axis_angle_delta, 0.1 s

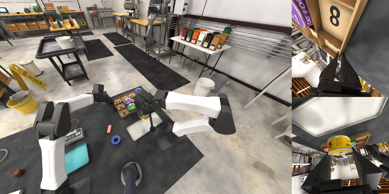R 254 -196 110, 64 0 -77, 1 100 1, 65. L 527 -27 18, 55 -38 -75, -9 86 -50, 12. Camera -88 -36 647, 63 -31 -72, -44 -90 0

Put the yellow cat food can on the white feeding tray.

right position: -2.4 0.9 -1.3; rotation: 0.50 0.49 0.71 0.4; gripper: 5.5
left position: 0.0 0.0 0.0; rotation: -0.27 0.91 -0.32 0.1; gripper: 1.1
